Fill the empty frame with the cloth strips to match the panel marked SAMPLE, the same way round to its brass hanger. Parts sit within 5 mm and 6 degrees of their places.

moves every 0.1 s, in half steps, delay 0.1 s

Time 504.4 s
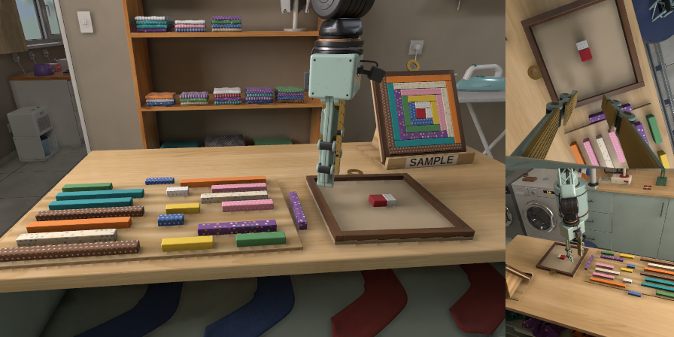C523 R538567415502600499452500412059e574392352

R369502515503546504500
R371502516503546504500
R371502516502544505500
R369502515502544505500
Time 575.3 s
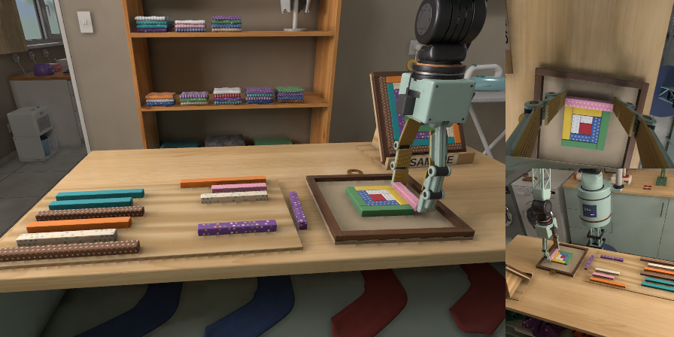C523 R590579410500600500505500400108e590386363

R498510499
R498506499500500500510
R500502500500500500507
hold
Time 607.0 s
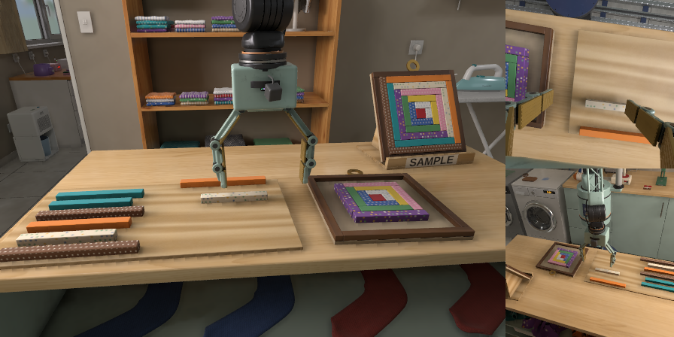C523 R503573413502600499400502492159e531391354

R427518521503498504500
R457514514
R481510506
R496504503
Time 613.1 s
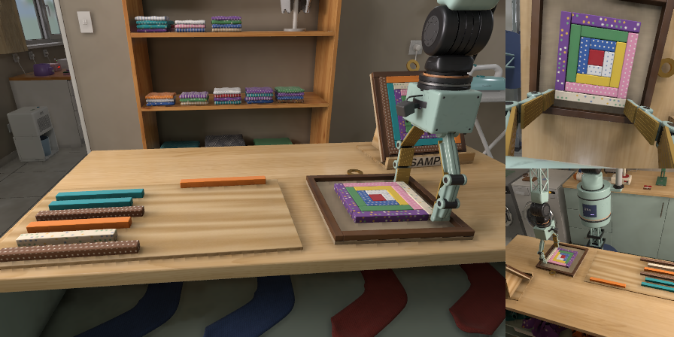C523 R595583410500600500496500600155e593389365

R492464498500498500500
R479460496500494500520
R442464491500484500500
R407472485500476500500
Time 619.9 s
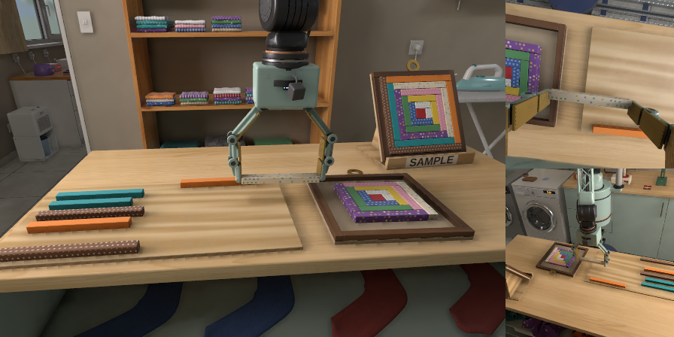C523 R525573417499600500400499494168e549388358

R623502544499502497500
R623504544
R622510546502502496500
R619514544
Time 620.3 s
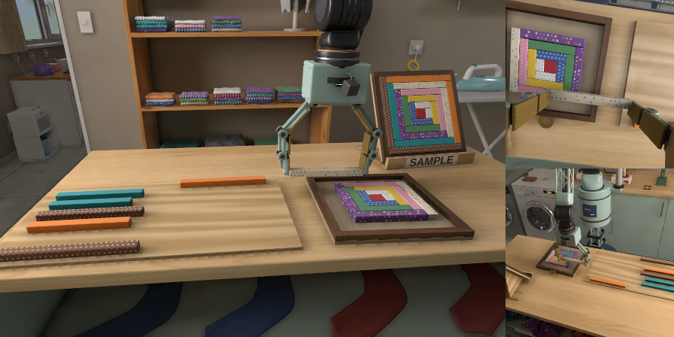C523 R551573426498600499400498495168e567390364

R604520539
R581520530502502496500
R549516518
R522512509
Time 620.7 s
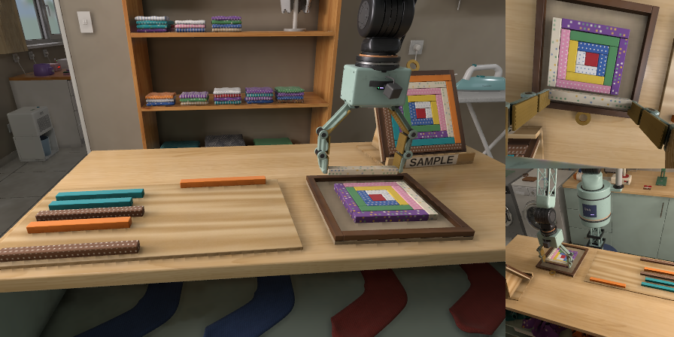C523 R571577433498600499400498496168e579394369

R505506503
hold
hold
hold
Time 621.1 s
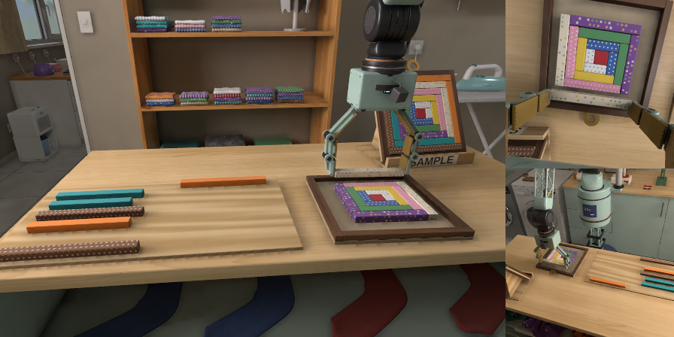C523 R573578434500600500400500496168e578395369

R498510499
R498518499
R499524497
R500522496
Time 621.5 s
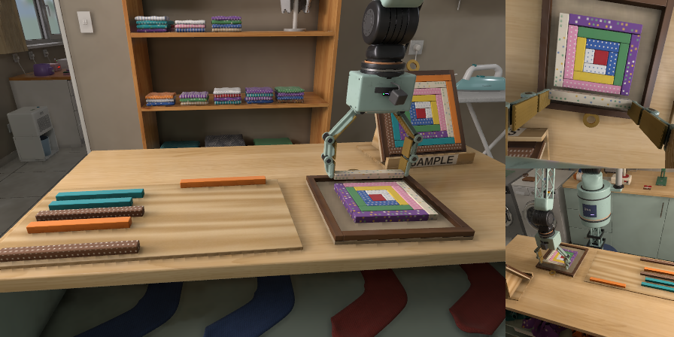C523 R573581434500600500400500496168e578397371

R500520496
R501516498
R501510498
R501506498500500500510
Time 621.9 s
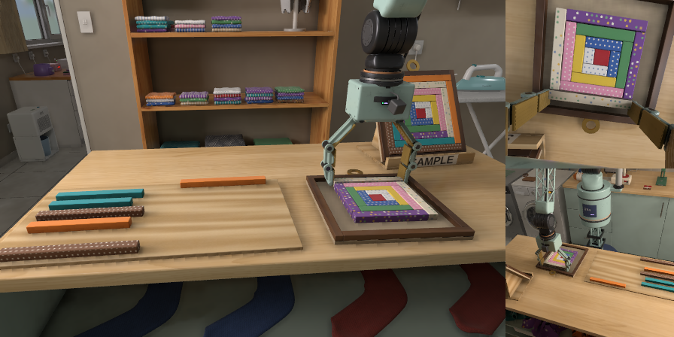C523 R573585433500600500400500496168e578399372

hold
hold
hold
hold
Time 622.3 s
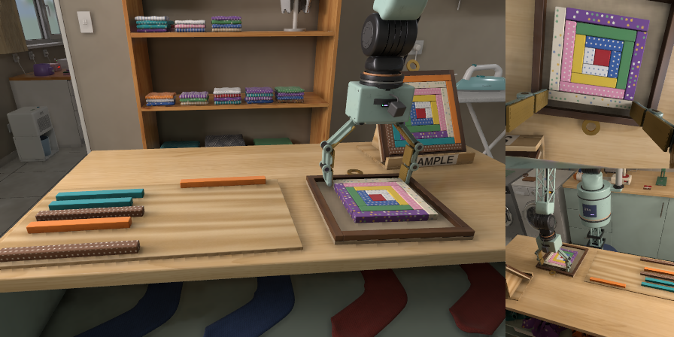C523 R573585433500600500400500496176e578399373

hold
R500488500
R498476499
R492464498
R479460496
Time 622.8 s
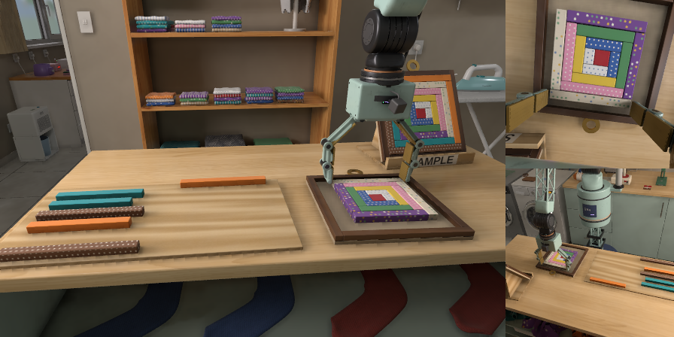C523 R573582433500600500400500496176e578396370

R445464493
R411472486
R385484485
R377490483
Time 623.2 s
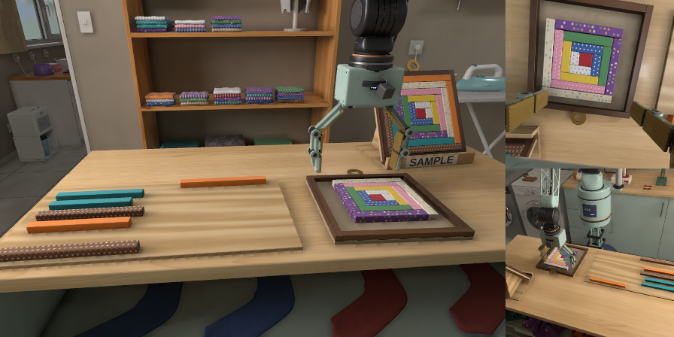C523 R559575431500600500400500496176e566392366

R375496482500498500500
R375500482
R374500479499498502500
R375500482
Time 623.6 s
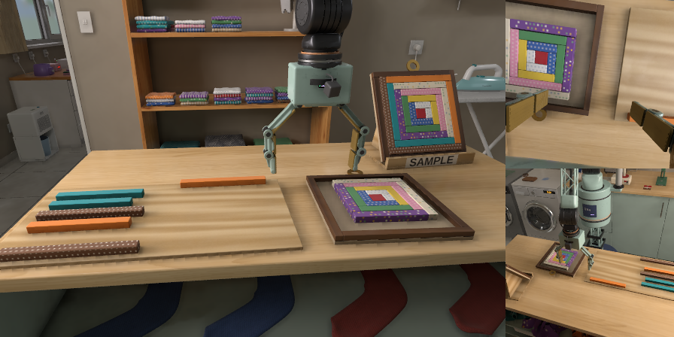C523 R532574427502600500400502495176e548392362

R375500482500498504500
R376500480
R375502482
R375502482498498504500
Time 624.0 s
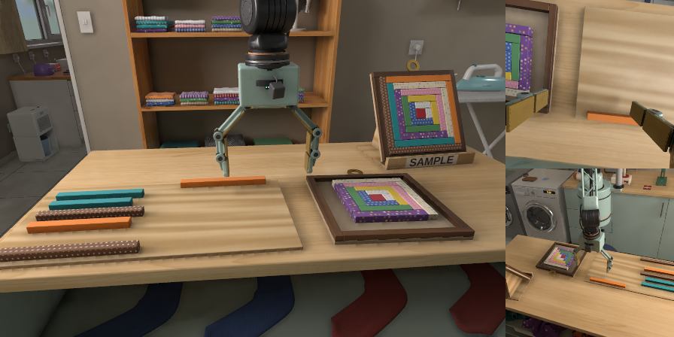C523 R505574423501600501400501494176e531395357

R375502482
R375500482
R375502482501498503500
R375500482
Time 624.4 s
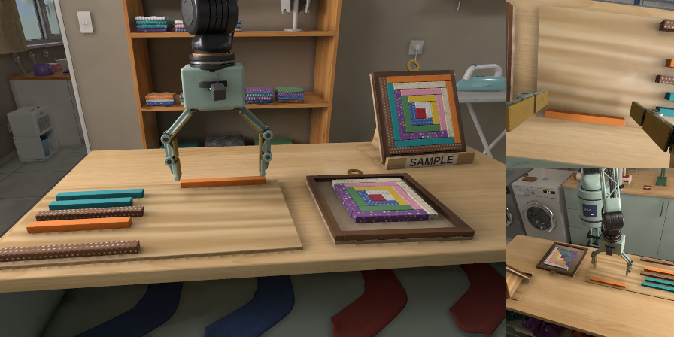C523 R478574419502600500400502494176e515401353

R375500482
R377502481500498504500
R376504480
R375504482
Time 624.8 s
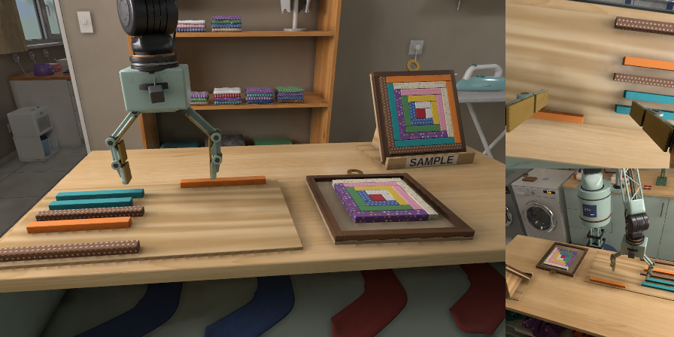C523 R451574415502600500400502492176e500409348

R374508484
R378512484
R395516486502498505500
R419518488
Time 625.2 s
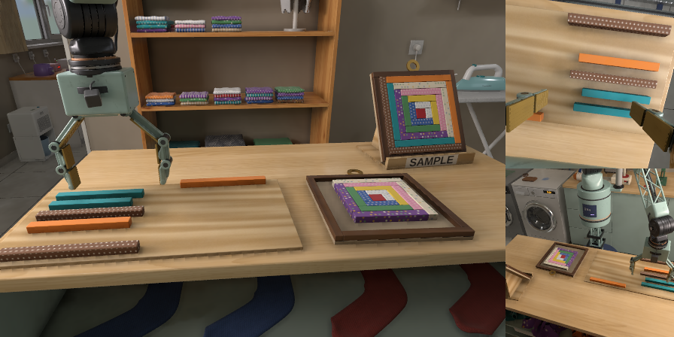C523 R425575411502600499400502492176e486420343

R452514494
R478510500
R495504502
hold
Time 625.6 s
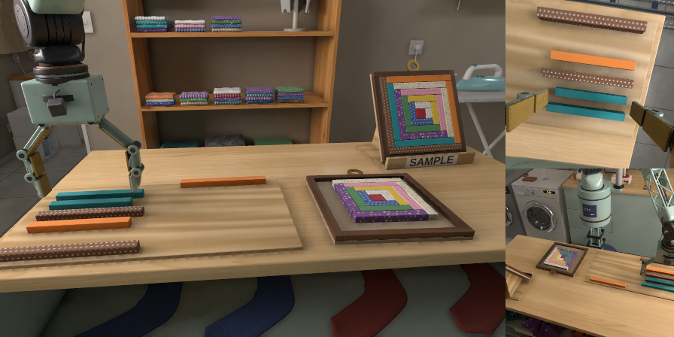C523 R415578409501600500400501492176e483424342

hold
hold
R500508500
R500518500
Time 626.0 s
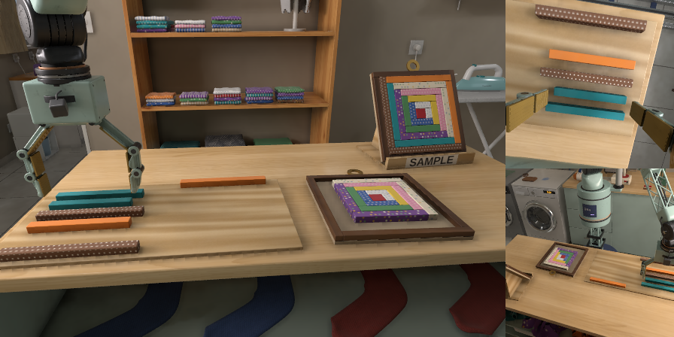C523 R415578409500600500400500491176e483424343

R500526500
R500526500
R500520500
R500514500
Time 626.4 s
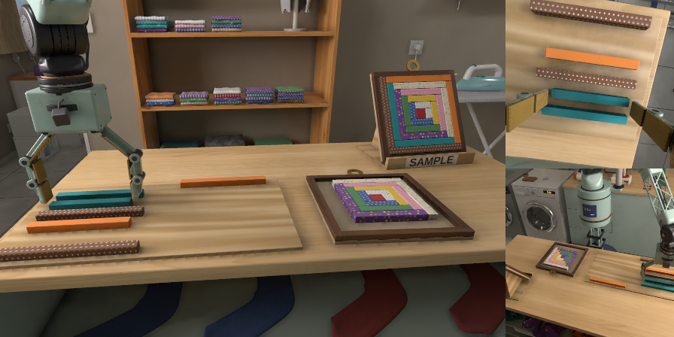C523 R415583409500600500400500491176e482427344

R500508500
R500504500500500500485
hold
hold
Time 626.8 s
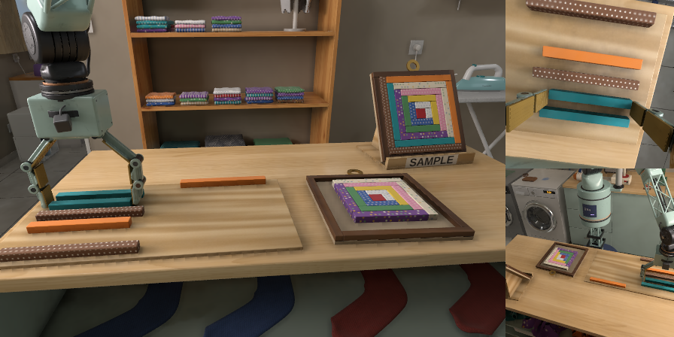C523 R415585409500600500400500491175e482428344

hold
hold
hold
R500498500
R500488500500500500490
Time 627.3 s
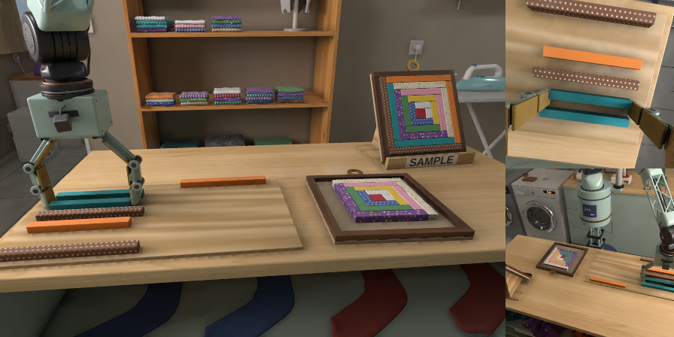C523 R415585409500600500400500492168e482428344

R500474500500498500500
R507460499500496500500
R521454499498494499500
R555460501498482499500
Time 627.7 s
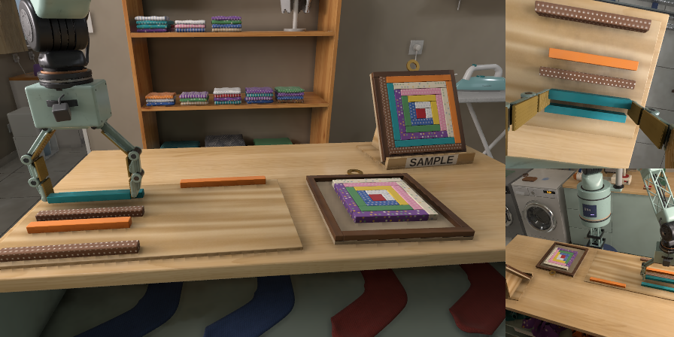C523 R417578409500600500401500489168e484422342

R590468503498470499500
R615480502498464499500
R624488502496462498500
R627496501497460496500
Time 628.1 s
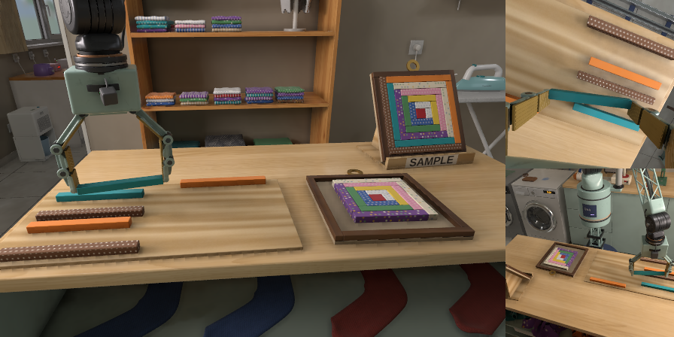C523 R440573410498600501407498463168e497407344

R628498504498458495500
R626498503500458496500
R626500503498460495500
R627500501497460496500
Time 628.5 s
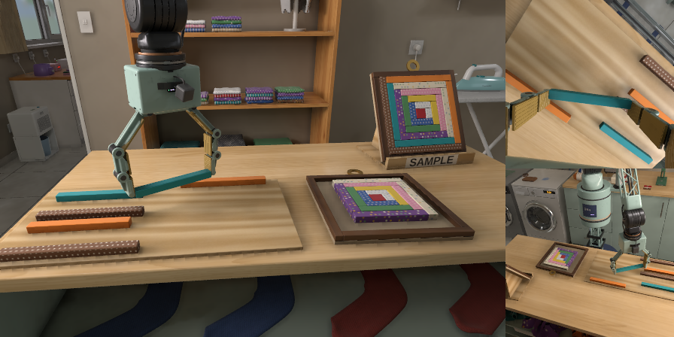C523 R467572410498600501423499436168e512397347

R627500501497460496500
R626500503500460496500
R626500503500460496500
R626502503500460496500
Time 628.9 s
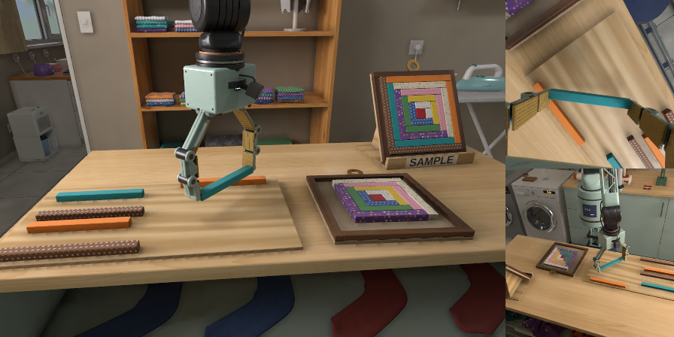C523 R494573410498600501447500415168e527391351

R626500503497460496500
R624502502497460496500
R626504503500460496500
R626510503500460496500
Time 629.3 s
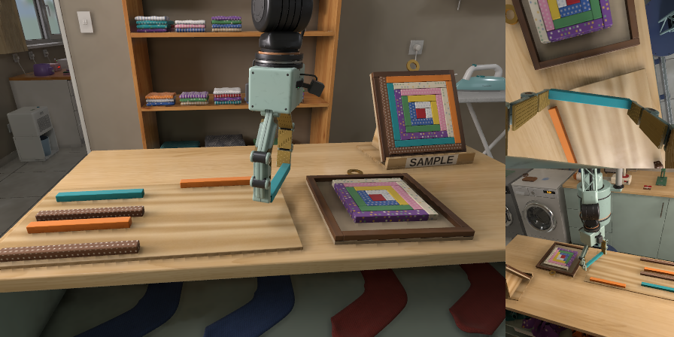C523 R521573411498600500476500403168e544386355

R623516501500462496500
R606520502500466496500
R584520502500474496500
R551516501500484496500
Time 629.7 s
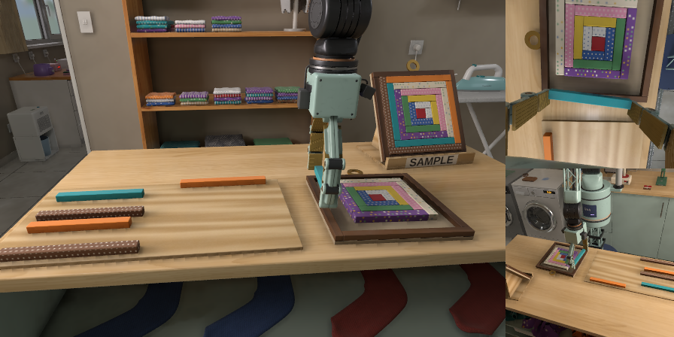C523 R544576411499600500501500400168e558386359

R523512503
R505506503499498497500
hold
hold
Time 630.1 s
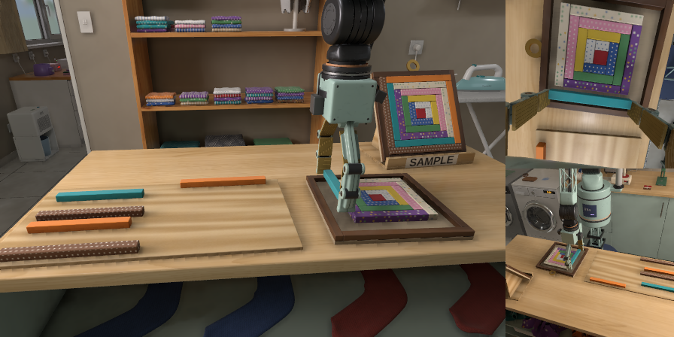C523 R547578411500600499504499400168e559388361

hold
R501506498
R504514497
R504522497
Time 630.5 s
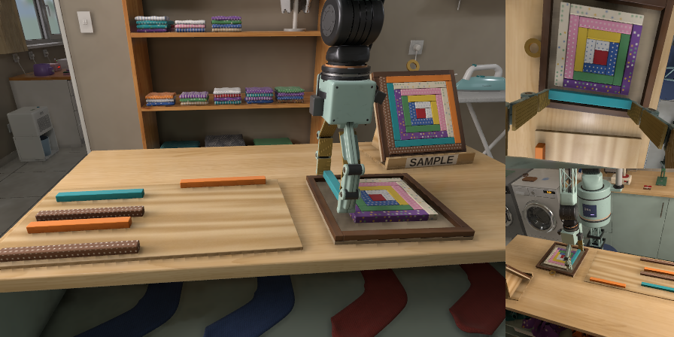C523 R547579411500600499504499400168e559389362

R504526500
R504522500
R503516499503502499500
R503508499
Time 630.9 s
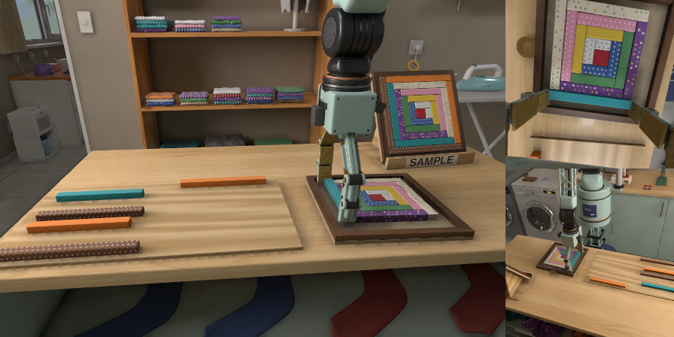C523 R548584411500600500504500400168e559392364

R502504501500500500510
hold
hold
hold
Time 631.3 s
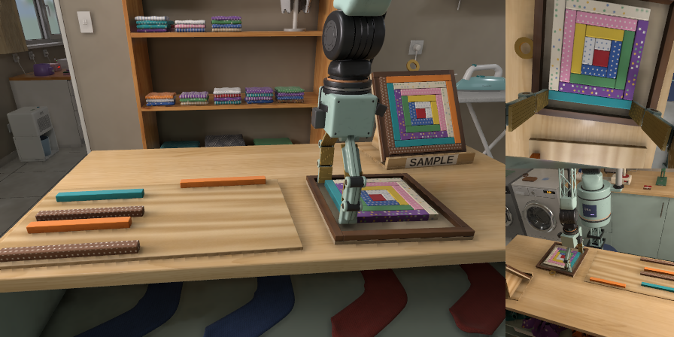C523 R548585411500600500504500400176e559392365

hold
hold
R500482500
R498462499
R492444498
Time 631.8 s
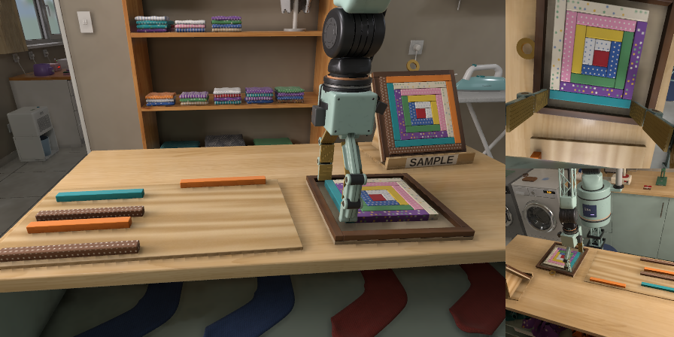C523 R548581411500600500504500400176e560389362

R479440501500500500460
R445446504500498500460
R409458503498498499460
R385474507498498499460
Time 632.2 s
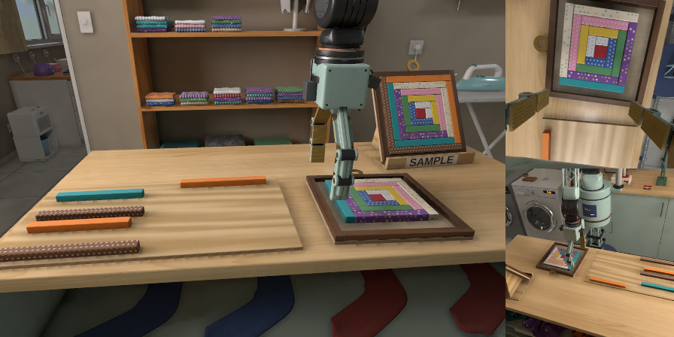C523 R537569411500600501504501400159e554382355

R376486507498500499460
R374496506500500500460
R371502507501498503460
R374500506501498503460
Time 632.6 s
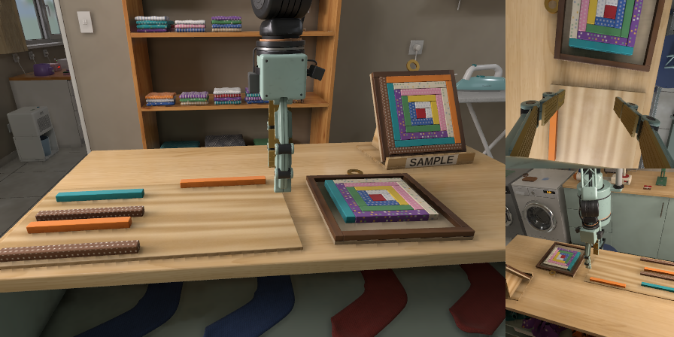C523 R510567413502600500505500400101e537386352

R373500508501498503460
R371502507500498504460
R372502505500498504460
R374502506502498505471
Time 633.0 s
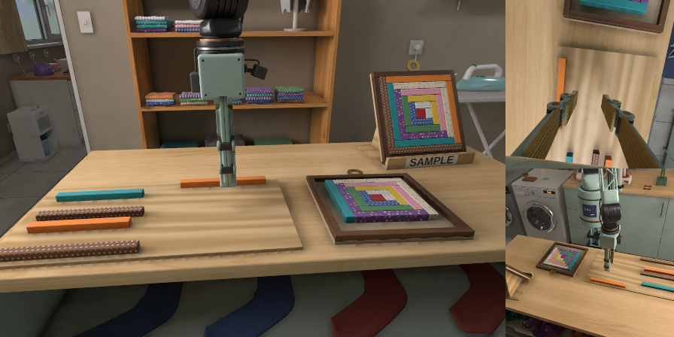C523 R483567414502600499506499400043e521393349

R373502508
R373502508
R373502508501498503500
R374504506
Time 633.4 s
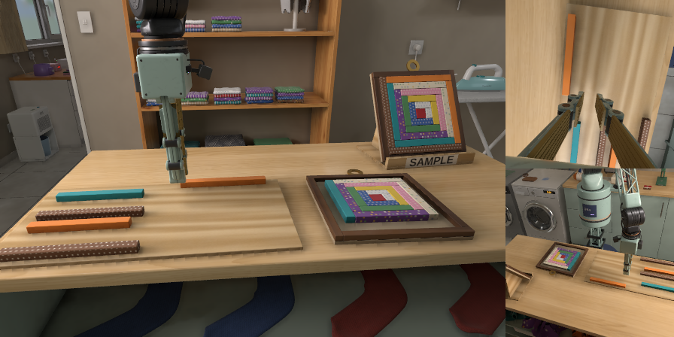C523 R456567415502600499507499400029e506402347

R373506508
R373510508502498505500
R377514508
R394518505
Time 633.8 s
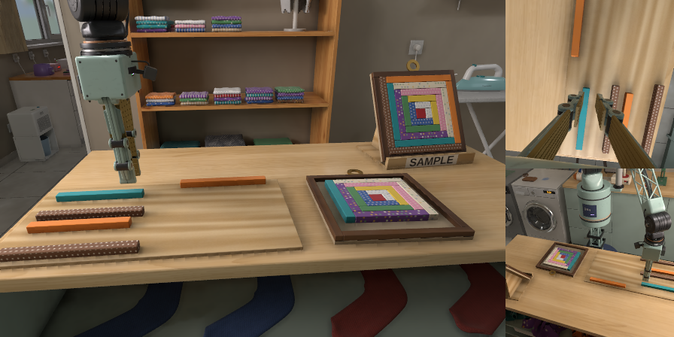C523 R429569417502600499508499400029e492416346

R415518504
R449514504
R478510504503498504500
R495506502
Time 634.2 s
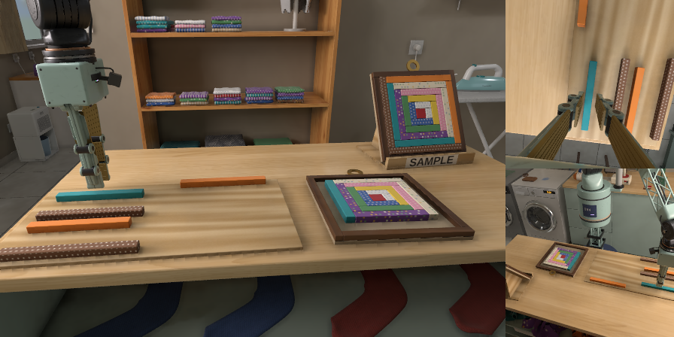C523 R416571417502600499509499400029e485426345

hold
hold
R502498501501500503500
hold
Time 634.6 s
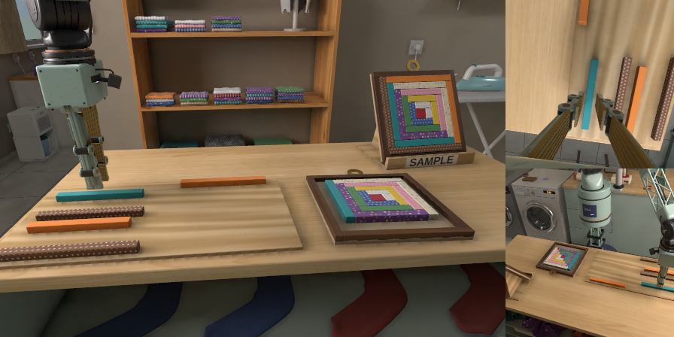C523 R416572417501600500509500400029e485425345

hold
R500510500
R500518500
R500526500
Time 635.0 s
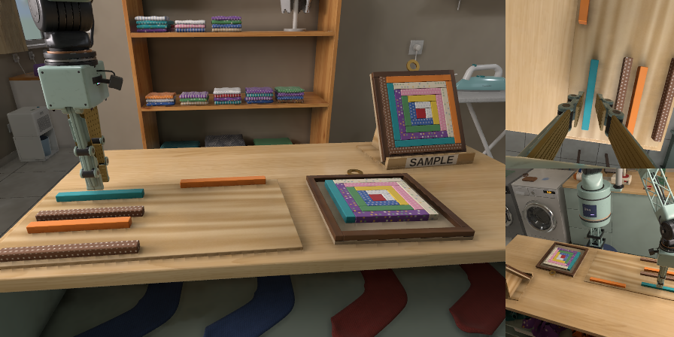C523 R416574417500600500509500400029e485425346

R500524500
R500520500
R500514500
R500508500
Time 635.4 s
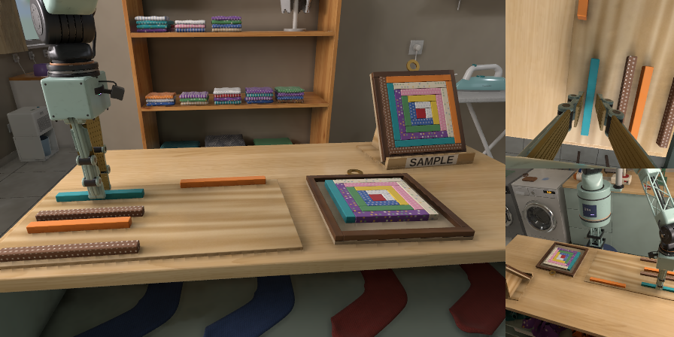C523 R416578417500600500509500400029e484428347

hold
R500502500
R500500500500500500481
hold
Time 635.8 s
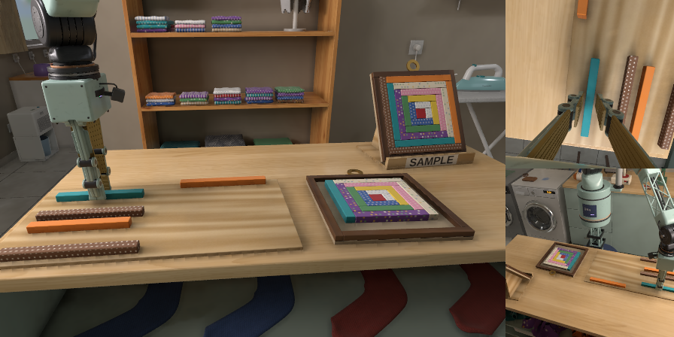C523 R416579417500600500509500400028e484428347

hold
hold
R500498500
R500488500
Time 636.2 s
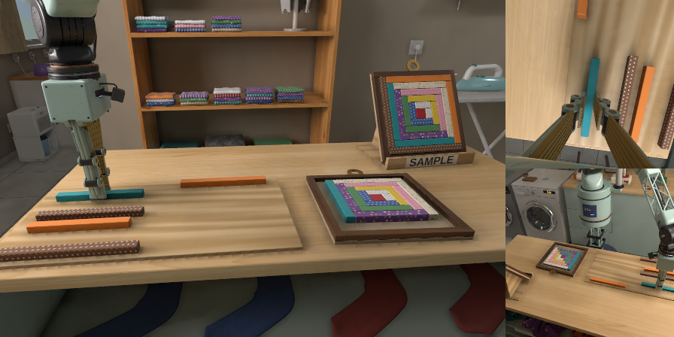C523 R416578417500600500509500400018e484428347

R502474501
R507460499
R520452496
R555458489
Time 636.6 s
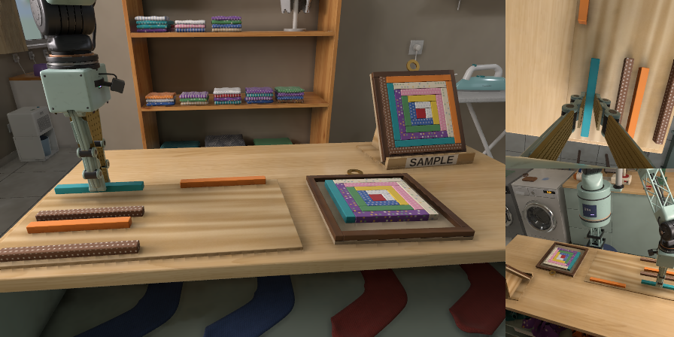C523 R418571417500600501509501400018e487422345

R589470482498502499500
R614480479
R623486477
R626494476
